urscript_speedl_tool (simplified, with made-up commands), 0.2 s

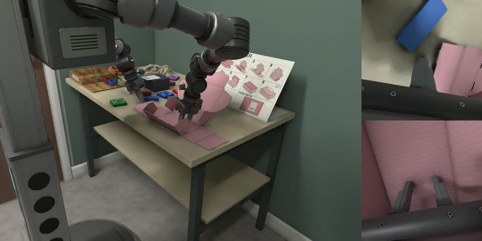R 32 504 1060, -19 96 20, 74 0 67, 38. L -182 505 1305, 39 92 -5, 64 -31 -70, 0. Base. Camera 521, 1 42 91, 100 -3 0

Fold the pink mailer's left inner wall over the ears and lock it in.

right: speedl(in_tool([0.000, 0.000, 0.000, 0.00, 0.00, 0.00]), a=5)
right: rq_move(167)
left: speedl(in_tool([0.005, 0.038, 0.014, -0.05, 0.00, -0.01]), a=5)
left: rq_move(254)
set_base([0.000, 0.000, 0.00])
